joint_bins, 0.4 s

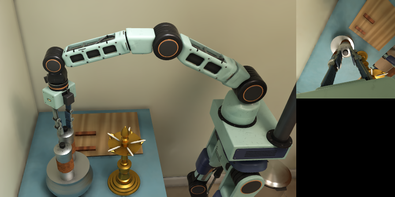R joints -2 56 -3 51 3 73 38, 692 8 289, 0 0 -100, -62 -78 0, 33. Torso joints 452. Base. Camera 511 828 1053, -12 -78 -61, -99 10 6

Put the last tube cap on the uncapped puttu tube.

128 125 128 128 128 131 128 60 128 128 128 128
